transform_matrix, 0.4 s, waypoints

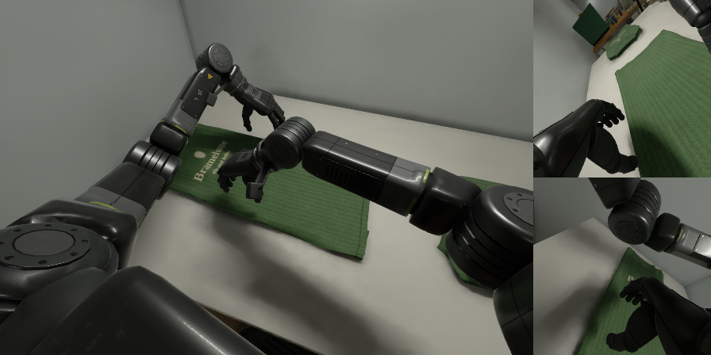R 341 285 70, -1 2 -100, -10 99 3, 67, tips 15 6 124, 21 88 125, 4 88 125, -13 88 121, -27 90 109. L 558 362 71, 10 -1 -99, -30 95 -4, 67, tips 15 -6 125, 21 -88 126, 4 -88 125, -12 -88 122, -27 -90 109. Base. Head 31 49. Camera 86 44 558, 52 34 -78, 52 -85 -3
right matrix: -0.995 -0.098 -0.006 0.341 -0.098 0.995 0.025 0.285 0.003 0.025 -1.000 0.070; gripper: 0.067; thumb: 0.015 0.006 0.124; index: 0.021 0.088 0.125; middle: 0.004 0.088 0.125; ring: -0.013 0.088 0.121; little: -0.027 0.090 0.109
left matrix: -0.949 -0.299 0.101 0.558 -0.301 0.953 -0.012 0.362 -0.093 -0.042 -0.995 0.071; gripper: 0.067; thumb: 0.015 -0.006 0.125; index: 0.021 -0.088 0.126; middle: 0.004 -0.088 0.125; ring: -0.012 -0.088 0.122; little: -0.027 -0.090 0.109
base: 0.000 0.000 0.000
head: 0.550 0.851

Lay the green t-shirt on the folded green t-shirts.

right matrix: -0.979 -0.202 0.000 0.330 -0.202 0.979 0.028 0.301 -0.006 0.028 -1.000 0.043; little: -0.028 0.089 0.109
left matrix: -0.974 -0.201 0.103 0.562 -0.204 0.979 -0.012 0.341 -0.098 -0.033 -0.995 0.044
